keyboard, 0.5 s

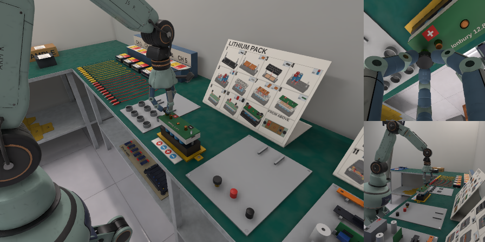R -76 377 635, 0 100 0, -54 0 -84, 19, tips 0 -18 147, 15 10 147, -15 9 147. Base. Camera 490, -3 57 82, 100 5 0

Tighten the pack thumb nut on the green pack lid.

> z9 thumb 0 -5 1 index 6 4 1 middle -6 4 1
